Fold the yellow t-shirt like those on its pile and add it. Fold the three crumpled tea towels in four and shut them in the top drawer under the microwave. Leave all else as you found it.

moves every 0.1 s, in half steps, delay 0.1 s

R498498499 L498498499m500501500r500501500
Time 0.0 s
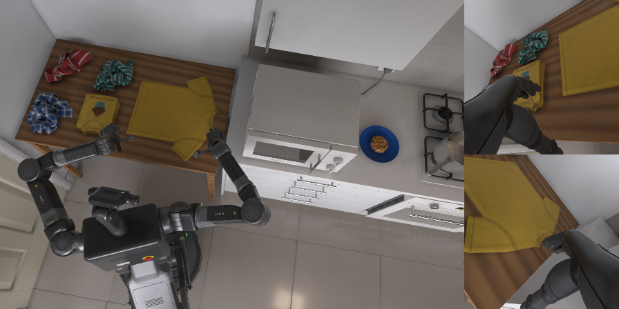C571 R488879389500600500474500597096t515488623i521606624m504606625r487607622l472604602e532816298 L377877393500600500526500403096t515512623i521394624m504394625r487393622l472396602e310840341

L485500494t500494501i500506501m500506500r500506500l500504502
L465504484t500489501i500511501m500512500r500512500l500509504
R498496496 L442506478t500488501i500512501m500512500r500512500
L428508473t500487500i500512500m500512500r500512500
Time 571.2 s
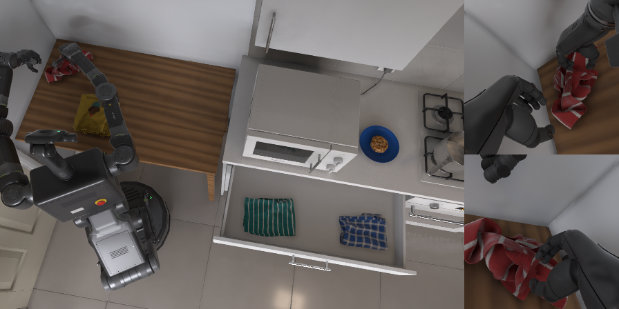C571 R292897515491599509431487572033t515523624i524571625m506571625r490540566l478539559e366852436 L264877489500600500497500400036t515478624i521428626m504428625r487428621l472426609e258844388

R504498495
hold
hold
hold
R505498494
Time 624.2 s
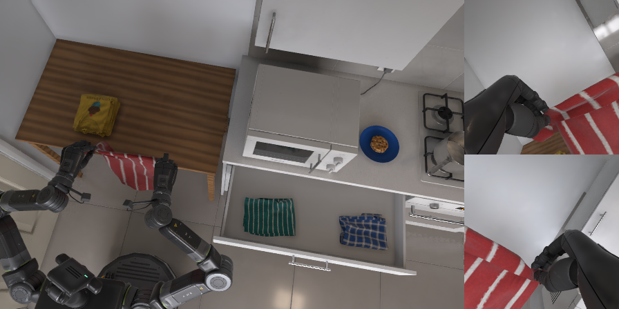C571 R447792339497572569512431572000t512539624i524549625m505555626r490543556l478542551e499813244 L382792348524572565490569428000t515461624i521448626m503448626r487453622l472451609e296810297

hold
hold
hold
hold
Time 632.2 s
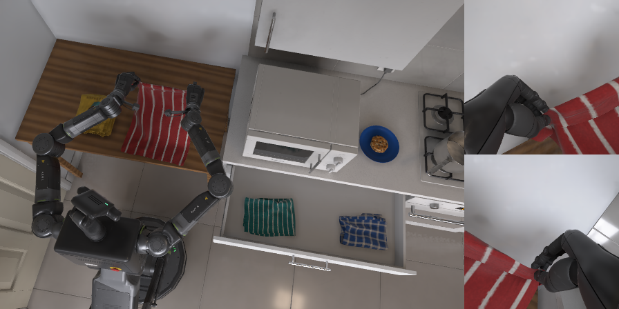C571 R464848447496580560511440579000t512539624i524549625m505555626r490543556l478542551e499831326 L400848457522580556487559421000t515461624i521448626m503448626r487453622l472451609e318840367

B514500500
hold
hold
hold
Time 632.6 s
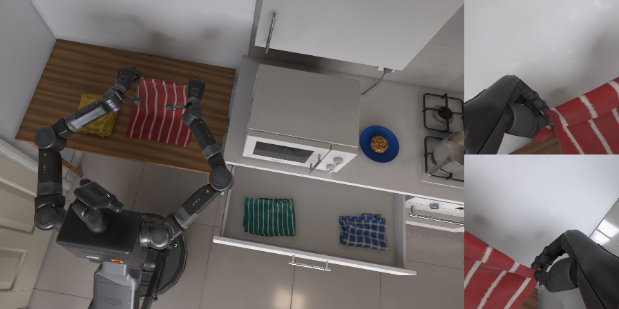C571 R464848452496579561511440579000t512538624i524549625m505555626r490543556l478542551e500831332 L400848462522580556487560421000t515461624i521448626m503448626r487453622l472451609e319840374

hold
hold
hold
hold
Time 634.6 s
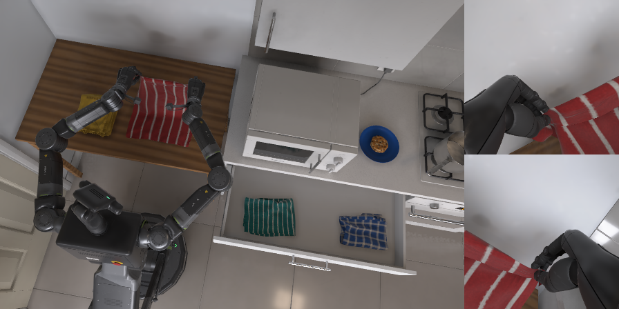C571 R464849454496579561511440579000t512538624i524549625m505555626r490543556l478542551e498832334 L400849464522580556487560421000t515461624i521448626m503448626r487453622l472451609e321841374

R494522532499500502500 L492522534500500500500
R492526529 L493526530
R491530523498500499500 L492532521498500499500
R491536516498500499500 L491536516497500500500
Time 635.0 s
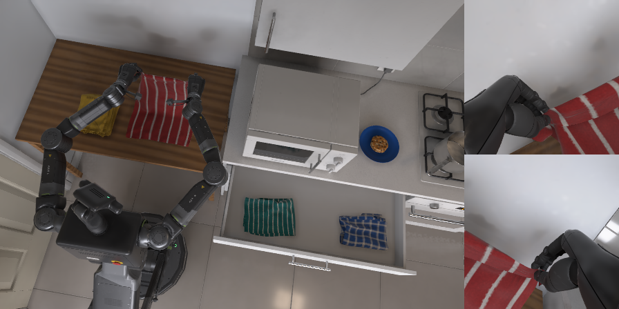C571 R463854462495580560512441580000t512538624i524549625m505555626r490543556l478542551e493835340 L399854471522580556487559420000t515461624i521448626m503448626r487453622l472451609e324844375

R491542509493500500500 L490542507493500502500
R490548503489498502500e482506514 L490548503490500503500e506510502
R490548500487498501500 L489550502486500502500
R488548496486498499500 L487548498485502504500
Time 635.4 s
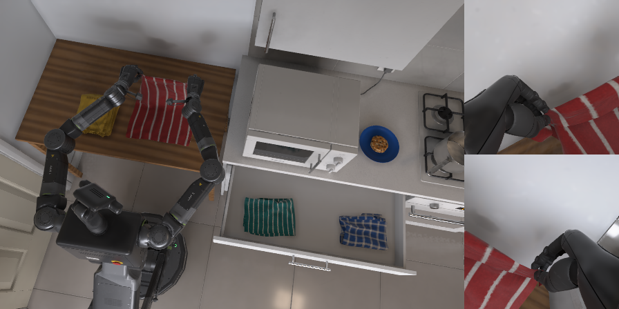C571 R462864464494583556511445583000t512538624i524549625m505555626r490543556l478542551e490837343 L398864474521583552486555418000t515461624i521448626m503448626r487453622l472451609e325847375

R485544487484500501500 L486544485485502504500
R483538473484500501500 L481538471485502504500
R479530455484498501500 L479530455486502502500
R478528442486498499500 L477526443486502502500
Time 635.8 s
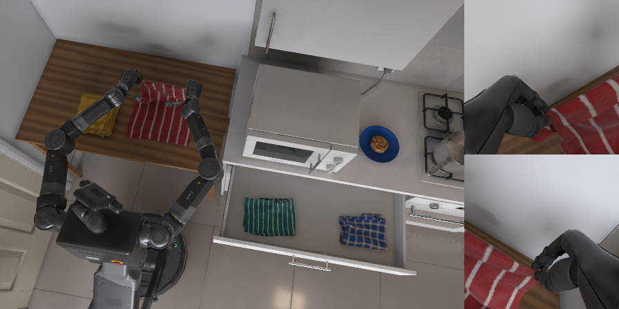C571 R459874462494588547511454588000t512538624i524549625m505555626r490543556l478542551e489839344 L395874471520588542484546413000t515461624i521448626m503448626r487453622l472451609e323849375

R477526436486498499500e523492479 L479528437485502504500
R478526439484498501500 L478528439485502504500
R477526443486498499500 L478528442486502505500
R478528445486498499500 L480528446488500506500e466500492
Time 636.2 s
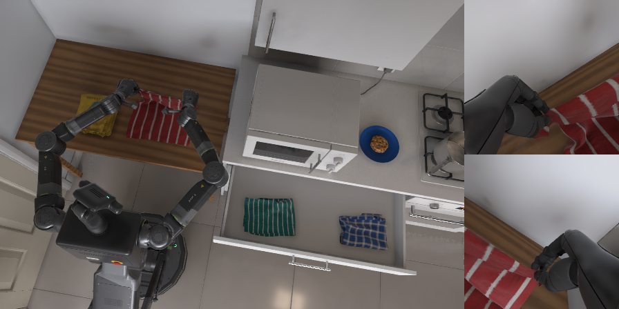C571 R455880450493592537510463593000t512538624i524549625m505555626r490543556l478542551e494837339 L391880459518592533482537409000t515461624i521447626m503448626r487453622l472451609e313851373

R479526447487498498500 L482524447488500506500
R482524447487500498500 L481522449488502506500
R479522447487500498500 L481522449488502506500
R481520449487498498500e506494492 L483522448488502506500
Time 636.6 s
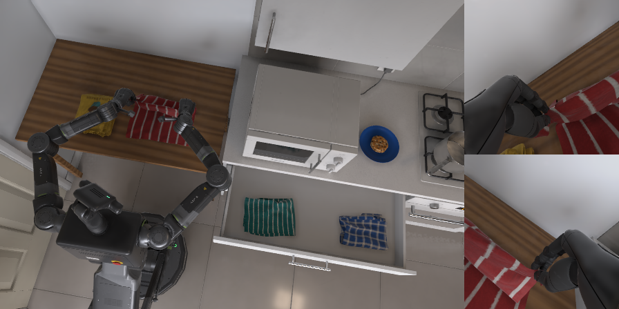C571 R451886439494596529509472596000t512538624i524549625m505555626r490543556l478542551e498838336 L386886448514596526480528406000t515461624i521447626m503448626r487453622l472451609e306851372

R483522453488498499500e506494492 L484522451489500505500
R484522454488500499500e505496494 L485522452489500505500
R486524455488500499500 L486526455489502505500
R486520458490498497500 L488522459489502505500
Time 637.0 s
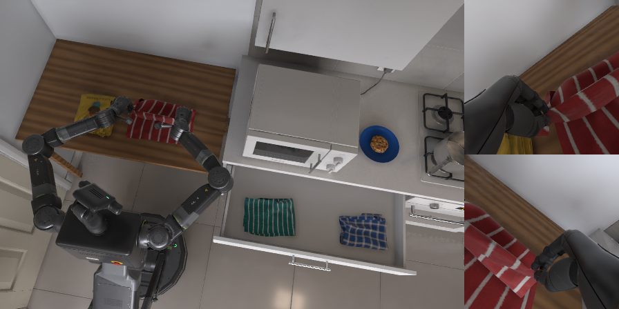C571 R447891428495598520508480598000t512538624i524549625m505555626r490543556l478542551e499837334 L383891438511598518479520404000t515461624i521447626m503448626r487453622l472451609e301852370

R488520459490498497500 L488520459489500505500
R488518462490500497500 L489518460491500506500
R489518465491500499500 L490516463492500504500
R490516466491500499500 L492516467492500504500
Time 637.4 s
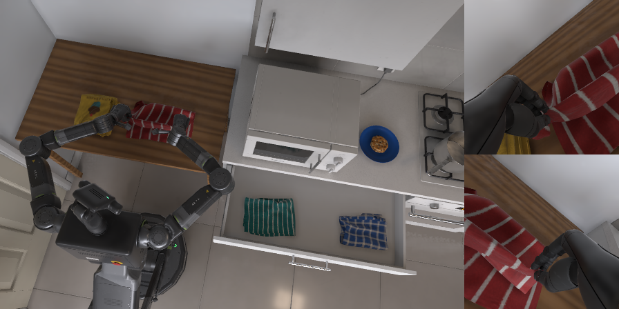C571 R445896420496599513507487599000t512538624i523549625m505555626r490543556l478542551e501838333 L381896429508599511478513403000t515461624i521447626m503448626r487453622l472451609e298853368

R492514470491500499500 L492514470493500502500
R492512474e501496498 L494512474495502504500
R495508484496500499500 L495506484
L498500493
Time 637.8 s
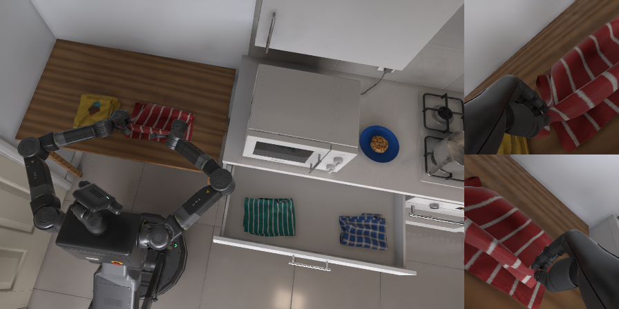C571 R443899414497600508507492599000t512538624i523549625m505555626r490543556l478542551e501838332 L379899423505600507477508403000t515461624i521447626m503448626r487453622l472451609e296854368

hold
hold
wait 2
R500498497 L500498500
hold
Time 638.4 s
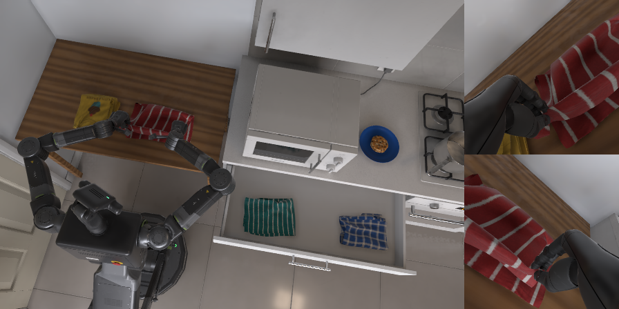C571 R443900413497600507507493600000t512538624i523549625m505555626r490543556l478542551e501837333 L379900422505600506477507403000t515461624i521447626m503448626r487453622l472451609e296854368

hold
L501498498
hold
hold
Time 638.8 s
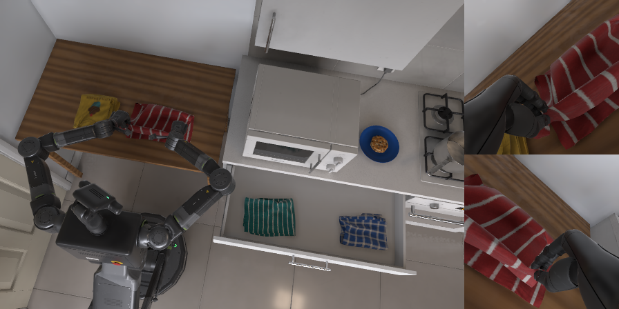C571 R443900413497600507507493600000t512538624i523549625m505555626r490543556l478542551e501837332 L379900423505600506476507403000t515461624i521447626m503448626r487453622l472451609e296854368

L498498499
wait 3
R500484503504500501500 L500484503504500498500e502488501
R504470508508500499500 L502472507507498498500
R506460512510500500500 L503460512510498497500
R507460515512500501500 L507460515511500495500
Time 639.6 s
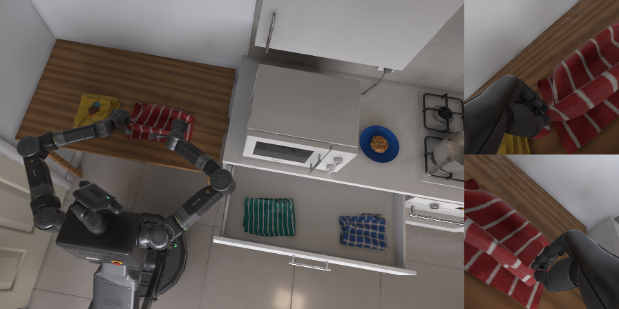C571 R444896414497599511507490599000t512538624i523549625m505555626r490543556l478542551e502837332 L380896424506599509477510403000t515461624i521447626m503448626r487453622l472451609e296852368

R507458520514500501500 L506456519514500495500
R507456520516500499500 L507454520514500495500
R508452523516500499500 L510452524515500496500
R510452527516500499500e500488497 L510454527515500496500
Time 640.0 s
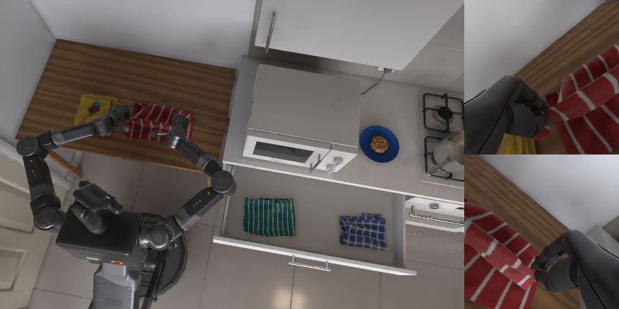C571 R445888419497598520507480598000t512538624i523549625m505555626r490543556l478542551e503836330 L381888429509598518478520404000t515461624i521447626m503448626r487453622l472451609e297850368

R512454531517502500500e498490499 L510456530516500495500
R512456534517502500500e496492502 L512454534516498495500
R513456537518500503500 L512454538518498493500
R517456542518500503500 L515456541518498493500
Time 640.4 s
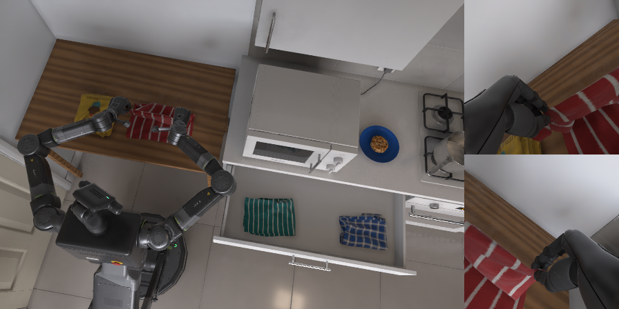C571 R448879426497595531508469595000t512538624i523549625m505555626r490543556l478542551e502834330 L384878436512595529479531407000t515461624i521448626m503448626r487453622l472451609e299848369

R519456546518502503500 L516456546516498492500e521490508
R518454550519502501500 L518454550516500492500
R518460553519502501500 L517460552516500492500
R520466554519502501500 L517466555518498493500
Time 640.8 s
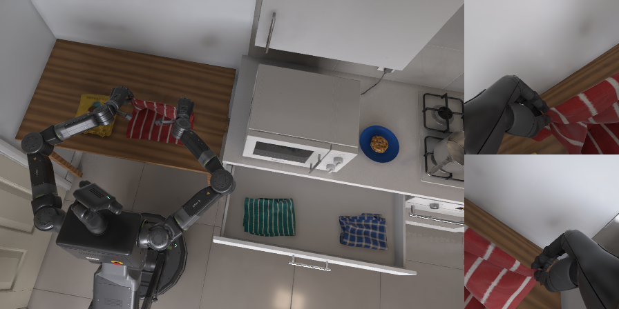C571 R452870437496590543509457590000t512539624i523549625m505555626r490543556l478542551e502834331 L388870447517590539482542411000t515461624i521448626m503448626r487453622l472451609e303846371

R519476556518502503500e485506517 L519476556518498493500
R518484557518502503500 L518484557516498492500
R516492559516500502500 L515492558515498493500
R516498559513500499500 L516500559514498495500
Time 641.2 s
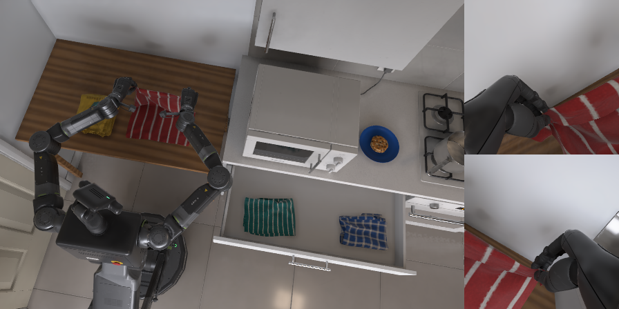C571 R456865450495584554511447584000t512539624i523549625m505555626r490543556l478542551e498835335 L392865459521584549485553416000t515461624i521448626m503448626r487453622l472451609e310847373

R518500560514502498500 L515500561512500497500e549508511
R516500559513502499500 L515502561512500497500e553506509
R514502555513502499500 L513500557512498497500
R512500551511502498500 L513502549512498497500
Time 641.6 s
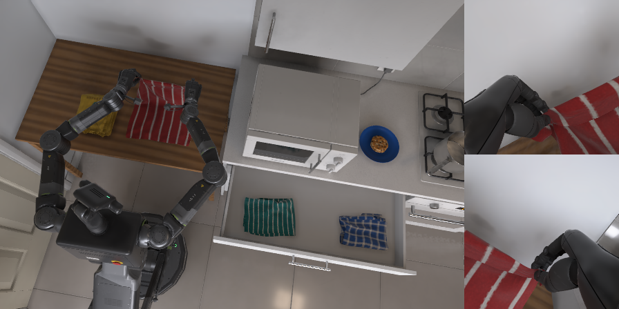C571 R460866463495580560511441580000t512539624i523549625m505555626r490543556l478542551e493840341 L396866473522580556487560421000t515461624i521448626m503448626r487453622l472451609e320849374

R510506544510502500500 L508506543510498497500
R508508540508500499500 L507510538508500499500
R506518532506500499500 L506516532507500498500
R504524528506500499500 L504524528506498499500
